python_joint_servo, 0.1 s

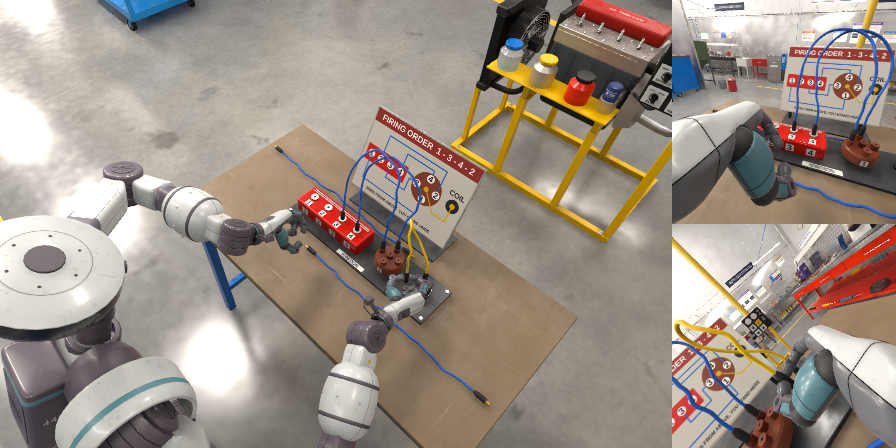R joints 41 36 -24 108 0 -38 121, 834 -210 140, 69 67 -26, 70 -72 1, 1, tips 26 42 133, 28 71 135, 9 56 79. L joints 82 50 -75 131 15 -84 123, 681 95 158, 43 -40 -81, -81 -58 -14, 15, tips 24 -33 133, 26 -83 135, 9 -54 93. Torso joints 483. Base. Camera 173 -640 1369, 41 46 -79, 75 -66 0
right.servo_j([0.717, 0.626, -0.418, 1.880, 0.001, -0.664, 2.110])
right.gripper.move(0.001)
right.move_thumb(0.026, 0.042, 0.133)
right.move_index(0.028, 0.071, 0.135)
right.move_middle(0.009, 0.056, 0.079)
left.servo_j([1.434, 0.869, -1.307, 2.278, 0.258, -1.466, 2.140])
left.gripper.move(0.015)
left.move_thumb(0.024, -0.033, 0.133)
left.move_index(0.026, -0.083, 0.135)
left.move_middle(0.009, -0.054, 0.093)
torso.move(0.483)
base.move(0.000, 0.000, 0.000)

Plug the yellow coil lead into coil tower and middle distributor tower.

right.servo_j([0.717, 0.623, -0.419, 1.882, -0.002, -0.668, 2.109])
right.gripper.move(0.000)
right.move_thumb(0.029, 0.058, 0.125)
right.move_index(0.030, 0.057, 0.126)
right.move_middle(0.009, 0.055, 0.079)
left.gripper.move(0.016)
left.move_index(0.025, -0.084, 0.135)
